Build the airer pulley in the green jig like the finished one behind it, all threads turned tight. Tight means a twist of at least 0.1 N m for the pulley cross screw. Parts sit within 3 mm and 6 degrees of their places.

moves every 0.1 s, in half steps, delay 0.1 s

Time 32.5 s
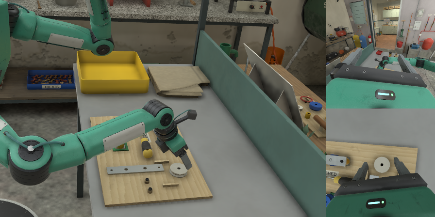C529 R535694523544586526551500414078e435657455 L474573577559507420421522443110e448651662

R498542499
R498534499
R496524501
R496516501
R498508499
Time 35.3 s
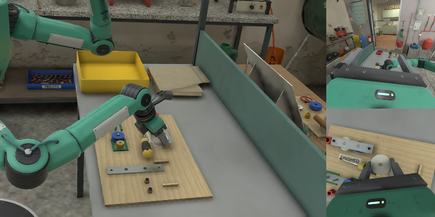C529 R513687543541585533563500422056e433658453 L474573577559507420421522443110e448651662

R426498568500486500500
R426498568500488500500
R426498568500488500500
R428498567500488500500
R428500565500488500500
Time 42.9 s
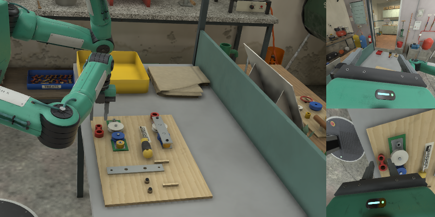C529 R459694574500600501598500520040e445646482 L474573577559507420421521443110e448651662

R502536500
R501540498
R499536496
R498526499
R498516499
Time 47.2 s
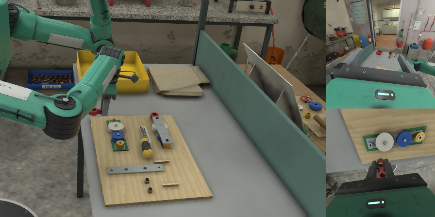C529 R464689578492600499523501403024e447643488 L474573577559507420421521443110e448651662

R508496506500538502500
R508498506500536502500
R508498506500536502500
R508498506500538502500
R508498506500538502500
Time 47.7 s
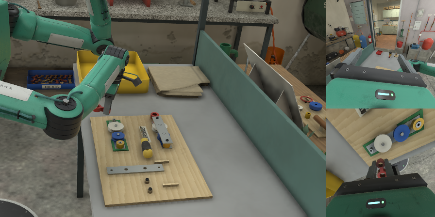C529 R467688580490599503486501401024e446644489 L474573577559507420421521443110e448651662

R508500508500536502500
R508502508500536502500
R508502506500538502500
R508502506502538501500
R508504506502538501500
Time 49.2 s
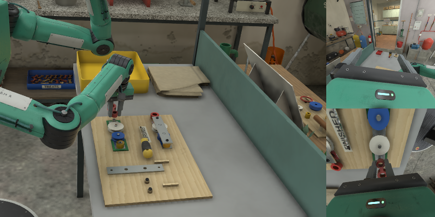C529 R473695585494598517406500465024e444653489 L474573577559507420421521443110e448651662

R498506499502516500500e496514501
R498504499
hold
R498502499
R498502499
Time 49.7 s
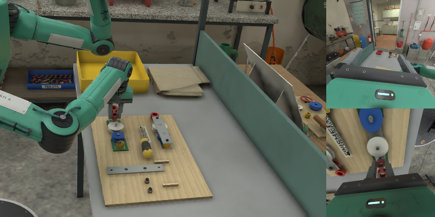C529 R473697585496598518404500474024e443655488 L474573577559507420421521443110e448651662

R498502499
hold
hold
hold
hold
R499498502498498499500
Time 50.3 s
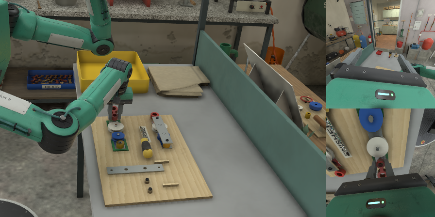C529 R473697585496598518404501474024e443655488 L474573577559507420421521443110e448651662

R499500502
R498502500500498500500
R498502499
R498504499
R498504499
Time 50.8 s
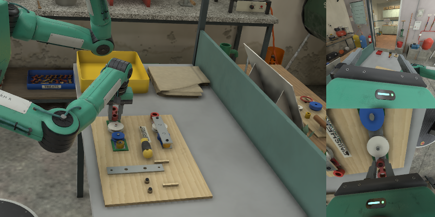C529 R473698586496598517404501472024e443655489 L474573577559507420421521443110e448651662

R498502500
R497500503498500499500
R495500503495500497500
R497500503491500498500
R499498502487500497500
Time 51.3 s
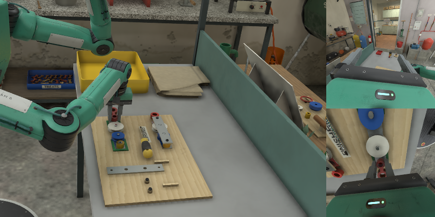C529 R473699587497599513404501472024e444654492 L474573577559507420421522443110e448651662

R498498500484500496500
R498502500484500496500
R498504499489500497500
R497506497493500498500
R497508497
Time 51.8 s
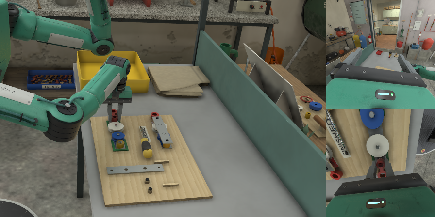C529 R473701587500600501404500472024e445651497 L474573577559507420421521443110e448651662

R499508496
R500508498
R498506499
R498502499500500498500
R498500499
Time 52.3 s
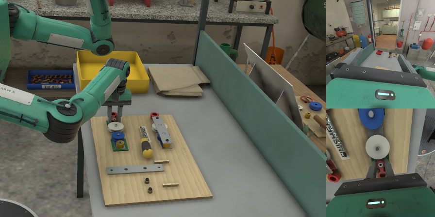C529 R473703587500600501404501472024e444652497 L474573577559507420421521443110e448651662

hold
hold
hold
R498498499500500500511
hold
hold
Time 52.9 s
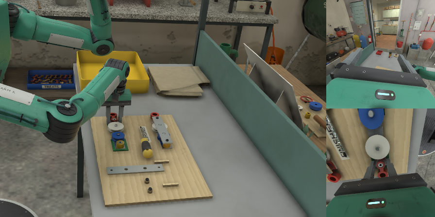C529 R473703587501600500404501472035e444652497 L474573577559507420421521443110e448651662

hold
R498492499
R498482499
R499470496500496500500
R499460496500488500500
R501454487500480500521
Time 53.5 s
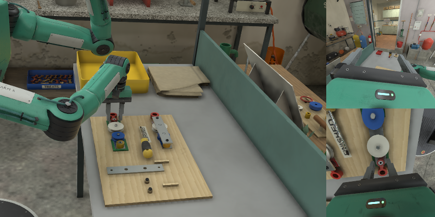C529 R473698586501600500405501468035e445649497 L474573577559507420421521443110e448651662

R507450471500472500500
R514456457500466500500
R516468447500464500500
R519480442500464500500
R518490440500466502500
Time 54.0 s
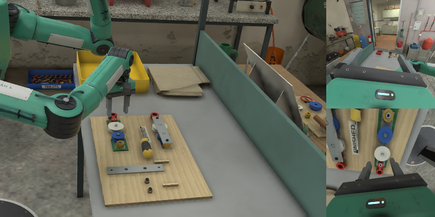C529 R477688575501600501420501440056e447643487 L474573577559507420421522443110e448651662

R520494437500466500500
R520496437500464500500
R520498437500464500500
R520498437500464500500
R520498437500464500500
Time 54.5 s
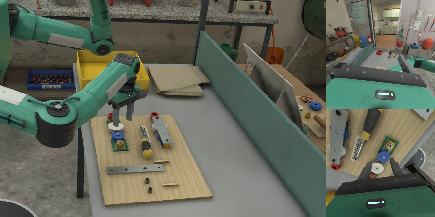C529 R484688558500600501445501417056e445641473 L474573577559507420421521443110e448651662

R520498437500464500500
R520498437500466500500
R520498437500466500500
R520498437500464500500
R520498437500464500500
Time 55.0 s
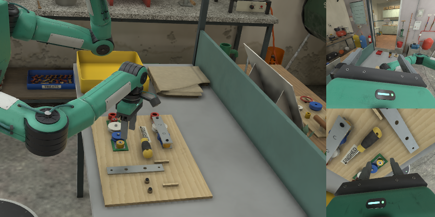C529 R490688541500600501476501403056e442639461 L474573577559507420421521443110e448651662

R520500437500464500500
R518500438500464500500
R518502440500466500500
R519506442500466500500
R517514451500470500500
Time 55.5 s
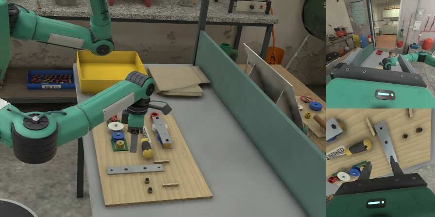C529 R496689525499600501510501401056e438638451 L474573577559507420421522443110e448651662

R511520462500474498500
R504520476500480498500
R500516490500490500500
R498510499500496500500
R498504500
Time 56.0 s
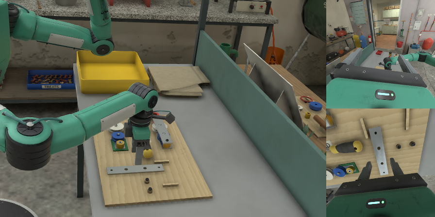C529 R498694519500600501525501403056e436639448 L474573577559507420421522443110e448651662

R498500500
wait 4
R498498500
hold
hold
R498518499
R498536499
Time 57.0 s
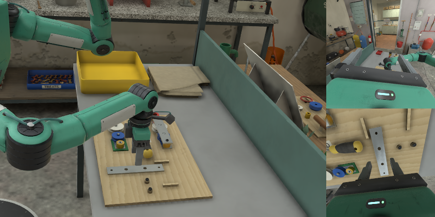C529 R498696520500600501525501403056e436640449 L474573577559507420421522443110e448651662

R498542499500498500500
R498536499
R498526499
R498516500
R498508500
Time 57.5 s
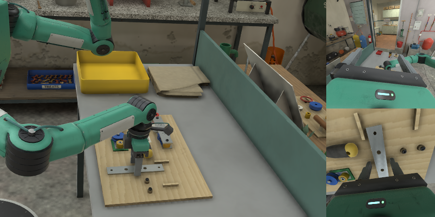C529 R498705520500600501526501403056e436645449 L474573577559507420421522443110e448651662

hold
hold
R500498498500500498460
R500498498500500498460
R498498499500500500460
hold
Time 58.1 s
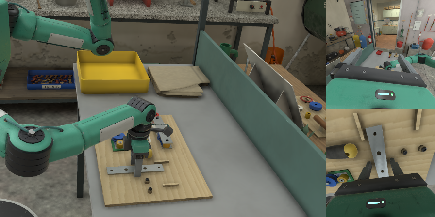C529 R498705519500600501526500403056e436645449 L474573577559507420421522443110e448651662

hold
R498498499500500500461
hold
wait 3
R498490500
R498482500
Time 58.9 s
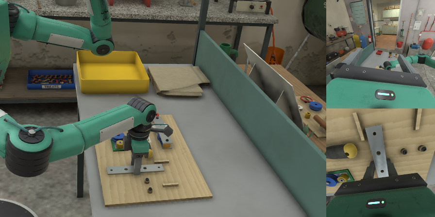C529 R498705519500600500526500403036e436645449 L474573577559507420421522443110e448651662

R498472500500506500500
R496464501502514500500
R495454505502522500500
R493448512500528500500
R488452526500532500500
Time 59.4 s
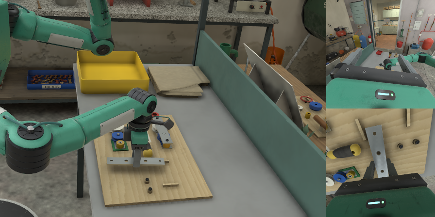C529 R498695521500600501510501401036e437641449 L474573577559507420421522443110e448651662

R484462535500536500500
R481474542500536500500
R480482544500536500500
R479488547500536500500
R479492548500536500500
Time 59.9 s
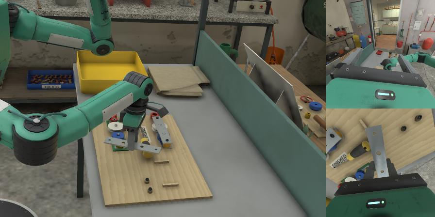C529 R493689532500600501476501403036e439639455 L474573577559507420421522443110e448651662

R477496549500536500500
R477498547500538500500
R479498547500538500500
R479496548500536500500
R479496548500536500500
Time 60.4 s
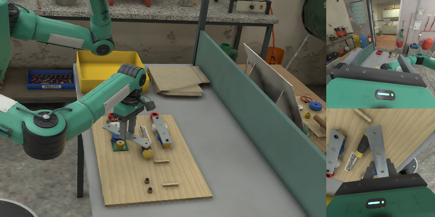C529 R487689546500600501443501418036e442641463 L474573577559507420421521443110e448651662

R477496549502536500500
R479498547502538500500
R479498547500538500500
R479498547500536500500
R479502547500536500500
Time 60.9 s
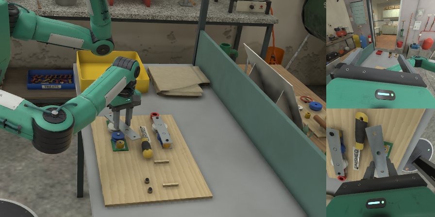C529 R482689559500600501418501443036e445643473 L474573577559507420421521443110e448651662

R480510542500536500500
R481516538500534500500
R487520524500530500500
R493520512502524500500
R497516503502514500500
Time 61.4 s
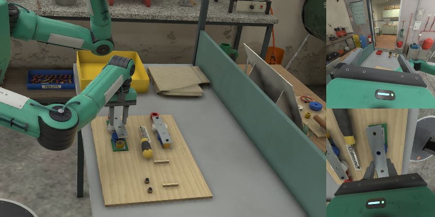C529 R478694568500600501404501471036e445648480 L474573577559507420421521443110e448651662

R496510499500508500500
R498506499
R498502499
hold
hold
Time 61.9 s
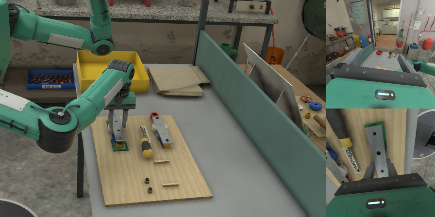C529 R478696568500600501403500474036e444649480 L474573577559507420421521443110e448651662

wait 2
R498498499
R497498497500500498500
R497500497
R497504497
R498508499
R498506499
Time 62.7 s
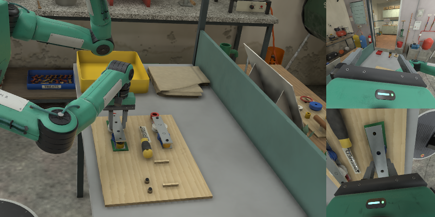C529 R478698568501600501403501474036e444650480 L474573577559507420421521443110e448651662

R498502499
R498500499
R498502499
R498502499
R498502499
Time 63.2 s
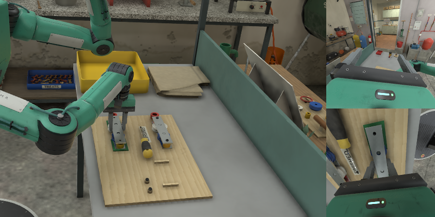C529 R478699568501600501403501474036e444650480 L474573577559507420421521443110e448651662

hold
R497502497
hold
hold
R498496499
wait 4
R498498499500500500510
